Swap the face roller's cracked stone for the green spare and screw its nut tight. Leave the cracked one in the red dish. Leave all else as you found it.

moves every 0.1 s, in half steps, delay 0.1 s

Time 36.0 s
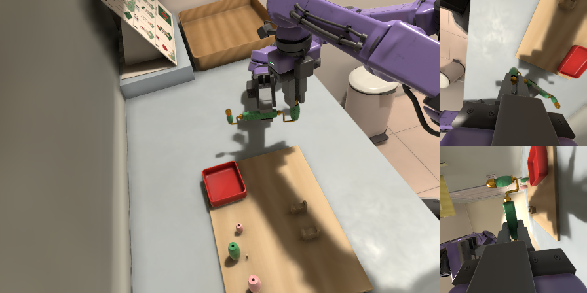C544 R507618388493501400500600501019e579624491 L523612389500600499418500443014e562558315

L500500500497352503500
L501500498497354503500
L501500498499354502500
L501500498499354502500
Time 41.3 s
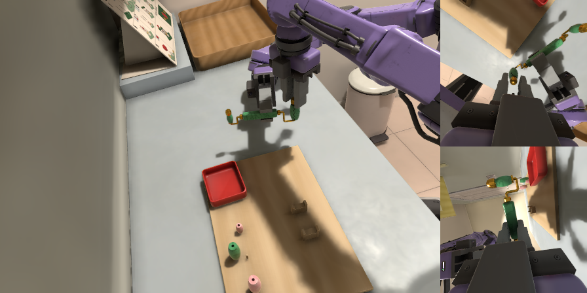C544 R507618388493502400501600502019e579623491 L523611389500600499431500573014e561559315

L502500501500368503500
L500500500500364503500
L500500500500362503500
L500500500500362503500
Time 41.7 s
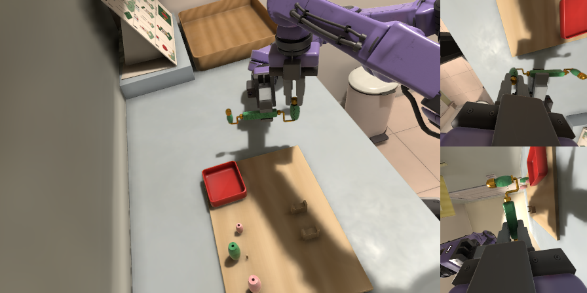C544 R507618388493502400500600502019e579623491 L523611389500600499400500507014e562558315

L500500500500364503500
L500498500500364503500
L500498500499364504500
L500500500499362504500e510486506
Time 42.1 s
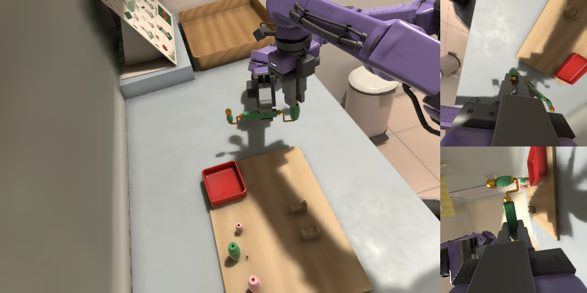C544 R507618388493501400500600501019e579624491 L523611389500600499424500434014e562558316

L500500500499362504500
L500500500499362502500
L500500497499364502500
L498500499499364502500
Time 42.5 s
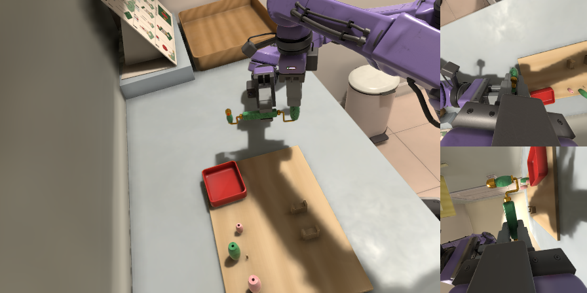C544 R507618388493501400500600501019e579624491 L523611389500600499493499400014e563556317

L498500499497364503500
L500500500497362503500
L501500498499362502500
L501500498499362502500
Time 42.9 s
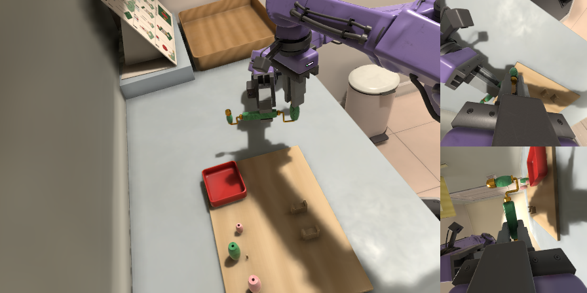C544 R507618388493501400501600501019e579623491 L523611389500600499565499424014e565555317

L501500498499362502500e514486509
L500500500499362502500
L500498500499364502500
L500498500500364503500
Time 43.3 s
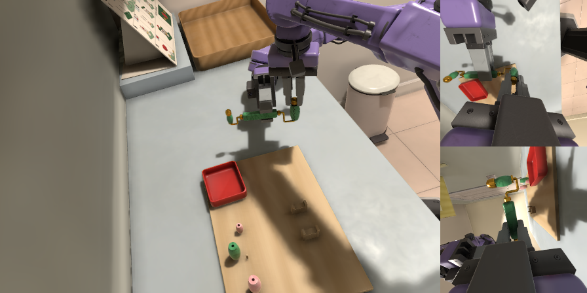C544 R507618388493502400501600502019e579623491 L523611389501600499600499493014e567553319

L500498500500370503500
L501496498499406502500
L501496498500448500500
hold
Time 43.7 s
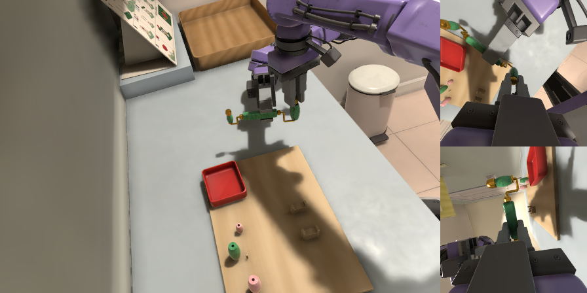C544 R507618388493502400501600502019e579623491 L523611389500600499583501556014e568551320

hold
hold
hold
L501478498
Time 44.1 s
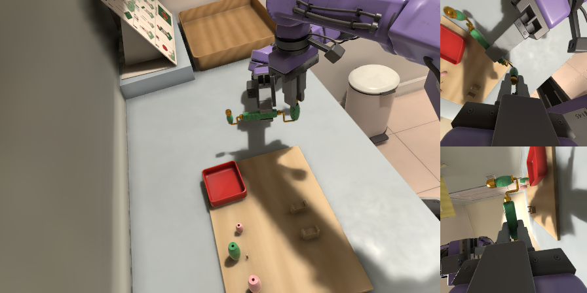C544 R507618388493502400501600502019e579623491 L523611389500600499581500559014e568551319

L501464490
L494472461500504500500
L488500430500506500500
L484540408500508500500
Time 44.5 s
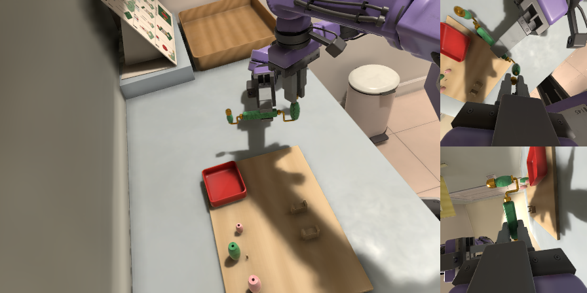C544 R507618389493501400501600501019e579623491 L522607385500600499581501558014e570550316

L483572405500508500500
L486596415501506498500
L487608426501506498500
L490614437
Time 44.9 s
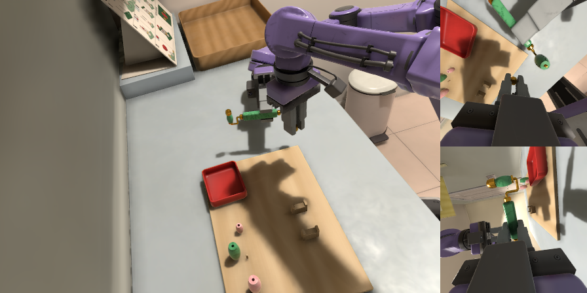C544 R507618388493502400501600502019e579623491 L519621370500600500584500555014e569555303

L491614445500504500500
L495600462
L498582477
L499558492
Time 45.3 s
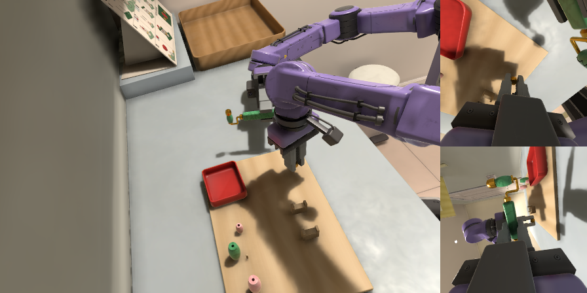C544 R507618388493502400501600502019e579623491 L518638362501600500585499553014e566561297

L500540497e493508502
hold
hold
hold
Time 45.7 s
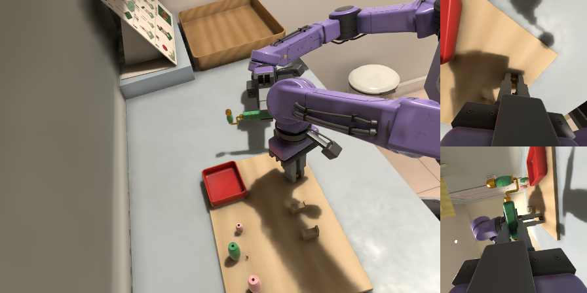C544 R507618388493502400501600502019e579623491 L518643362500600500585500553014e565562298

hold
L500500500
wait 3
L500500500500500500523
hold
hold
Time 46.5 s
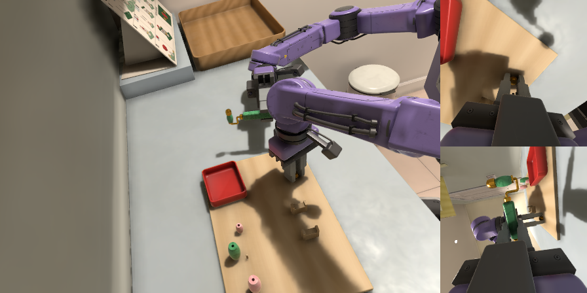C544 R507618388493502400501600502019e579623491 L518643362501600500585500553037e565562298

hold
L500498500
L500484500
L502464501500504500500
L504434511500520500500
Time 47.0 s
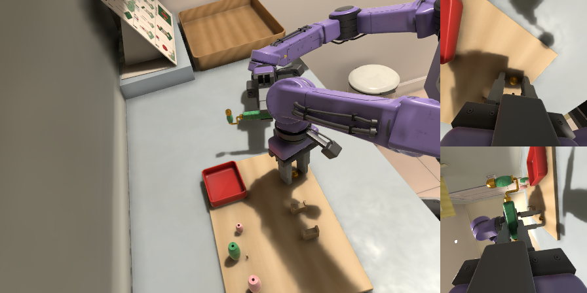C544 R507618388493502400501600502019e579623491 L518641362501600500585499553037e566561298

L506410524500542500500
L507398538500570500500
L511400549500590500500
L512408554500604500500
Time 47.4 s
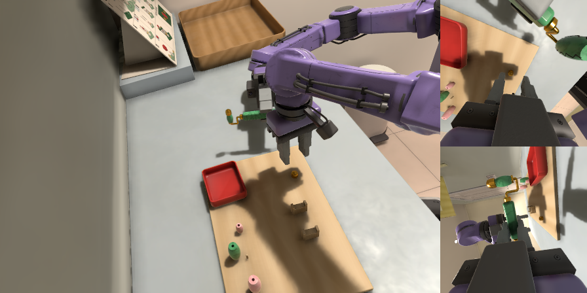C544 R507618388493502400501600502019e579623491 L519626367500600500597500523037e568557301

L512418557500610500500
L511428559500610500500
L511438559498610499500
L511450559498610499500
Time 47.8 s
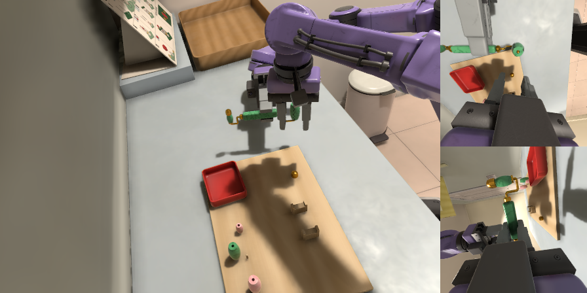C544 R507618388493502400501600502019e579623491 L521613376500600499592499462037e568554308

L511462559498612499500
L510480556500610500500
L510496553500606500500
L508524541500580500500
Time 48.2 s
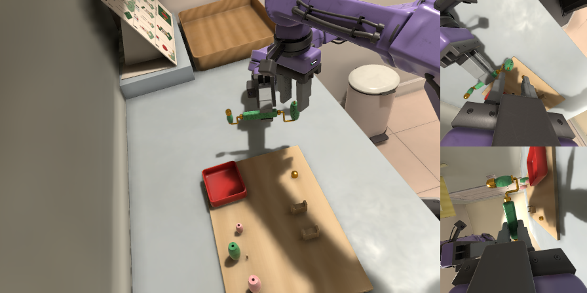C544 R507618388493502400501600502019e579623491 L522608386500600498552499415037e566554315

L505548525500548500500
L502560510501522498500
L502558501
L500540500
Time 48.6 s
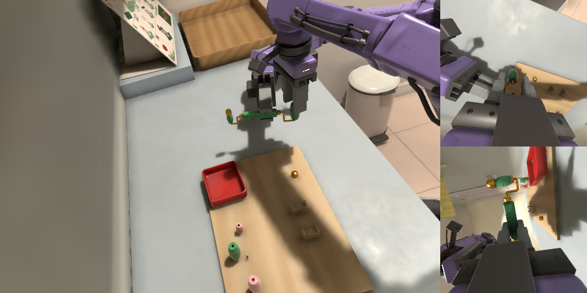C544 R507618388493502400501600502019e579623491 L523616389500600499533498405037e563557316

hold
L500508500
hold
hold
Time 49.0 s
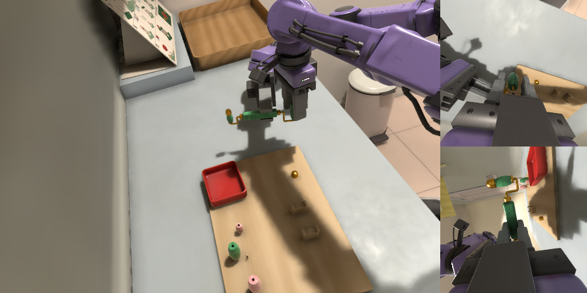C544 R507618388493502400501600502019e579623491 L523619389501600499532499405037e562558316

hold
L502498501502500501480
L500498503
hold
L500496500503500500500
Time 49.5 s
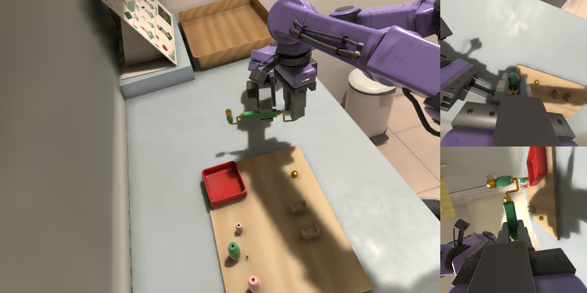C544 R507618388493502400501600501019e579623491 L523619389500600499532499405021e562558316

L502480501
L502460501500500500494
L502440501500500500500
L500428500
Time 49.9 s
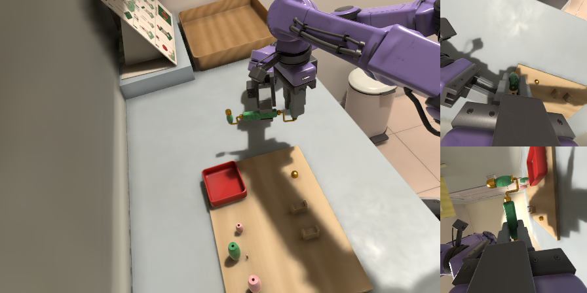C544 R507618388493502400501600502019e579623491 L523616389500600500532500405021e563556316

L492426494500498500500
L479432485500494500500
L453470468500488500500
L425508452500482500500
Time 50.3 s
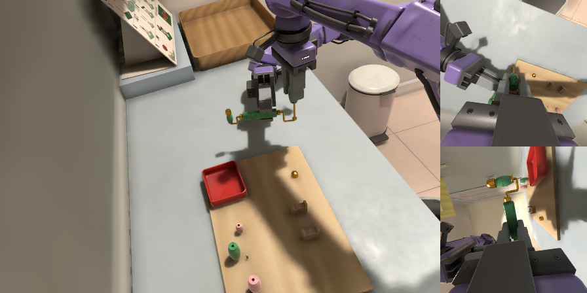C544 R507618388493502400501600502019e579623491 L521604388500600500534500406021e566554317

L406542441500476500500
L397556436500474500500
L398560435499474502500
L398560435499474502500
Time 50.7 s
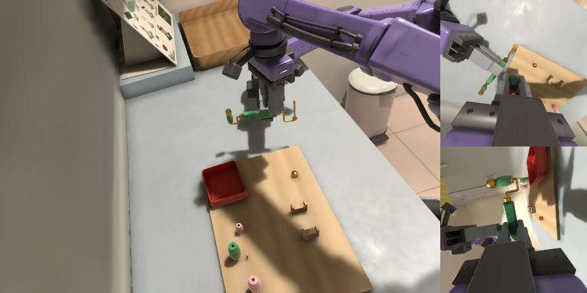C544 R507618388493502400501600502019e579623491 L506610379501600501546500411021e561559316

L398558435499474502500
L398560435499474502500
L401558437499474502500
L407554443499476502500
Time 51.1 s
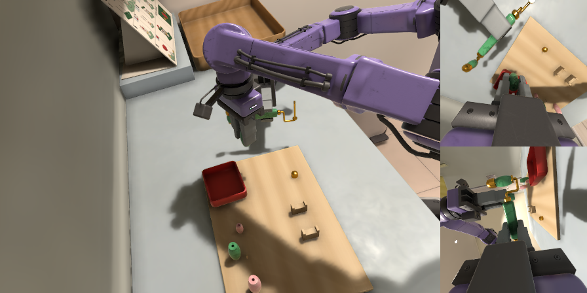C544 R507618388493502400501600502019e579623491 L489620368501600500559500419021e555567317

L425544452499480502500
L443532465499486502500
L467518480
L484508491
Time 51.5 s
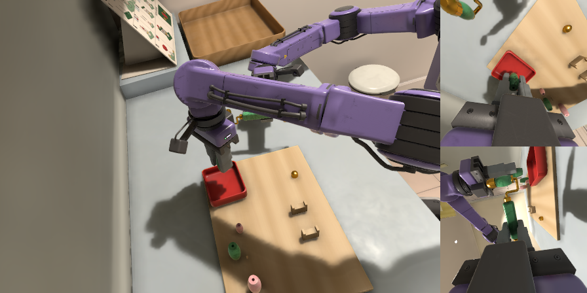C544 R507618388493502400501600502019e579623491 L477627360501600500567499426021e550574321

hold
hold
hold
L508512499e500490484
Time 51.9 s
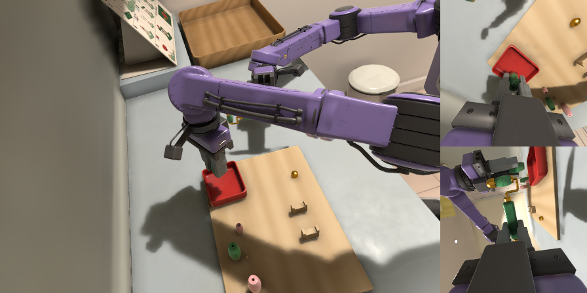C544 R507618388493502400501600502019e579623491 L476628360500600499568499426021e550574322

L514526499
L514542499
L510550501
L504546501
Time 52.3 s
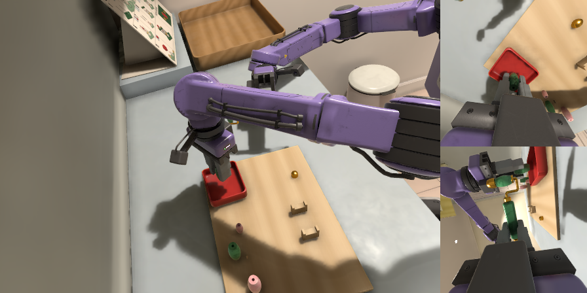C544 R507618388493502400501600502019e579623491 L478633359500600499568499426021e550574318

L502534501
L500520500
hold
hold
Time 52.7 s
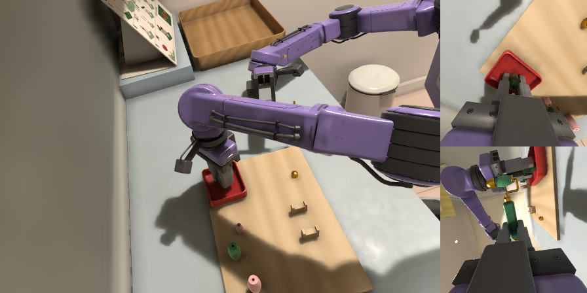C544 R507618388493502400501600502019e579623491 L478638360500600499568499426021e549576317

hold
L500500500500498500516
hold
hold
hold
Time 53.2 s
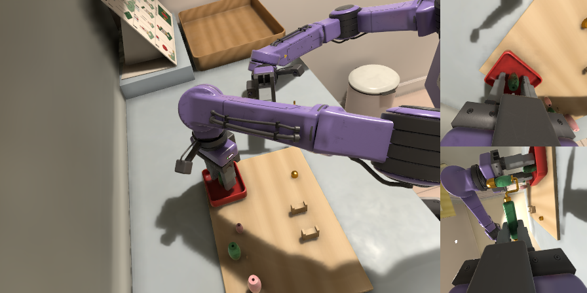C544 R507618388493502400501600502019e579623491 L478638360500600499568499427037e549576317

L503496500
L501482498
L501462498
L500438494500502500500
L503426484500504500500
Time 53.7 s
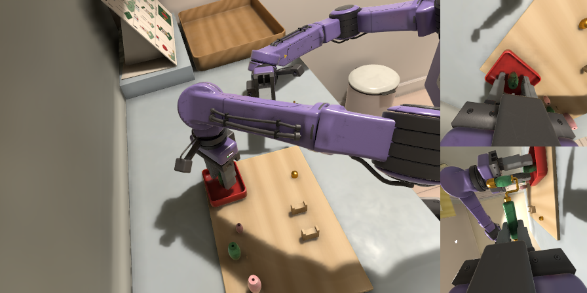C544 R507618388493502400501600502019e579623491 L478634359500600499568499427037e550574317

L506442450500510500500
L510466414500514500500
L513490385500518500500
L514502375500522500500
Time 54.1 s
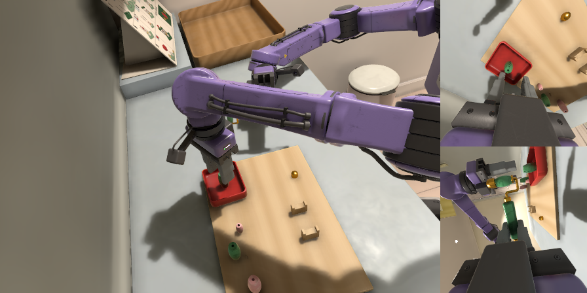C544 R507618389493501400501600501019e579623491 L479626351500600499564500423037e553570310

L515504374500522500500
L515504377500522500500
L514506381500520500500
L513506388498520499500
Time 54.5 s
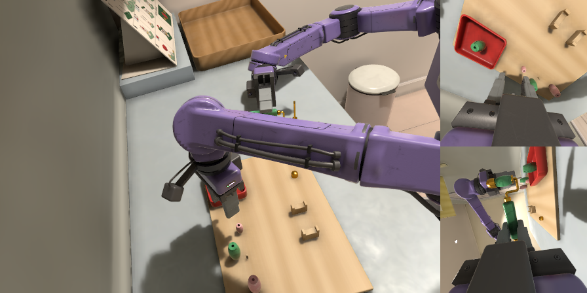C544 R507618388493502400501600501019e579623491 L481626330499600500554500416037e559570296

L511504410498516499500
L508502431498512499500
L505502460
L503500481
